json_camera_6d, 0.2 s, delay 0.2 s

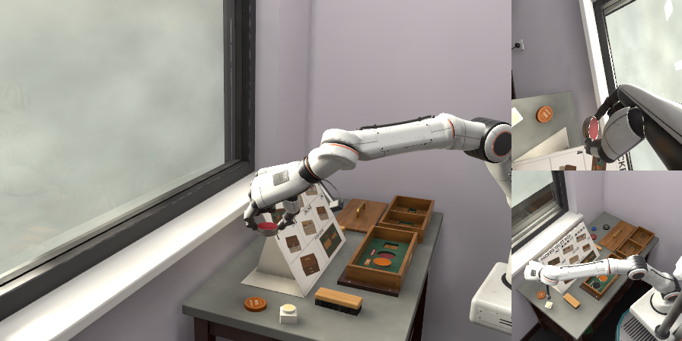R 32 136 1293, -8 64 76, -99 0 -11, 29, tips 21 32 176, 22 102 178, 9 64 89, -14 60 79, -31 60 72. Base. Camera 703, 1 -96 -27
{"arm": {"position": [0.032, 0.136, 1.293], "rotation": [0.070, 0.767, -0.637, -0.994, 0.000, -0.109], "gripper": 0.029, "thumb": [0.021, 0.032, 0.176], "index": [0.022, 0.102, 0.178], "middle": [0.009, 0.064, 0.089], "ring": [-0.014, 0.060, 0.079], "little": [-0.031, 0.060, 0.072]}, "base": [0.000, 0.000, 0.000]}

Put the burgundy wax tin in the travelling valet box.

{"arm": {"position": [0.104, 0.134, 1.302], "rotation": [-0.177, 0.765, -0.619, -0.978, -0.066, 0.197], "gripper": 0.014, "thumb": [0.022, 0.041, 0.175], "index": [0.023, 0.094, 0.176], "middle": [0.009, 0.064, 0.089], "ring": [-0.014, 0.059, 0.080], "little": [-0.031, 0.060, 0.072]}, "base": [0.000, 0.000, 0.000]}
